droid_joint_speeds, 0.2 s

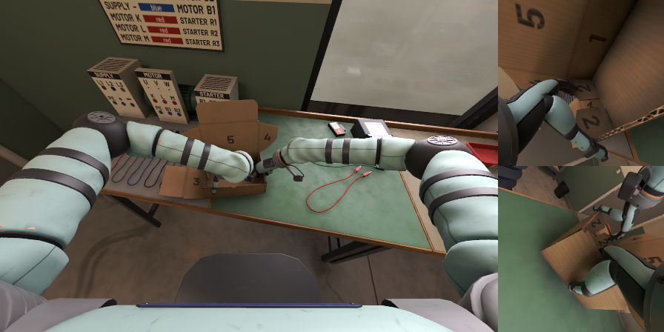R joints 70 45 -89 92 111 -30 -49, 463 -46 876, 22 10 -97, -11 99 8, 13, tips 12 24 105, 18 50 105, 4 50 104. L joints 83 31 -98 104 105 -136 157, 420 143 917, -20 48 -85, -92 -38 0, 81, tips 11 21 97, 18 -99 98, 3 -100 99. Torso joints 310. Base. Head 0 50. Camera 101 -2 1431, 59 0 -81, 0 -100 0

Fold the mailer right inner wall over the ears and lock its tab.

[0.02, 0.00, -0.02, 0.01, -0.02, -0.01, 0.04, 0.80, 0.000, 0.000, 0.000, 0.000, 0.010, 0.001, 0.000, 0.000, 0.000, 0.00, 0.00, 0.01, -0.01, 0.03, 0.01, 0.00, 0.00, 0.000, 0.000, 0.000, 0.000, 0.000, 0.000, 0.000, 0.000, 0.000, 0.000, 0.000, 0.000, 0.00, 0.00, 0.00]
